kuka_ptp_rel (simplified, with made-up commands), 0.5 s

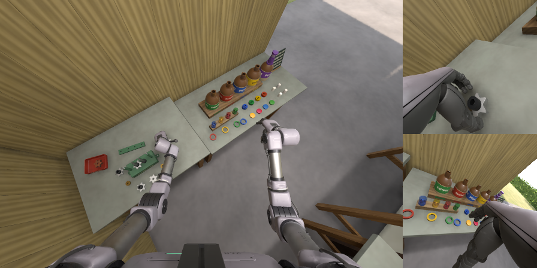R joints 5 15 100 13 -68 3, 514 -351 219, 0 0 -100, 100 0 0, 96, tips 15 -12 123, 26 105 124, 5 106 125, -16 106 122, -40 102 103. L joints 13 -6 52 -37 -36 51, 526 252 36, 0 0 -100, -89 -45 0, 64, tips 15 -7 124, 24 -86 125, 5 -86 125, -14 -86 121, -36 -83 111. Torso joints 706. Base. Camera 216 0 954, 36 0 -93, 0 -100 0

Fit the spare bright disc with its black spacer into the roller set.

L: PTP_REL {A1 1.75, A2 0.47, A3 -6.62, A4 -4.20, A5 3.84, A6 5.54}
L: GRIP(39.6)
L: SET_thumb({thumb_x 0.0, thumb_y -3.3, thumb_z 0.1})
L: SET_index({index_x -0.2, index_y 11.2, index_z 0.1})
L: SET_middle({middle_x 0.0, middle_y 7.7, middle_z 0.1})
L: SET_ring({ring_x 0.1, ring_y 11.3, ring_z 0.4})
L: SET_little({little_x 1.8, little_y 8.8, little_z 0.5})
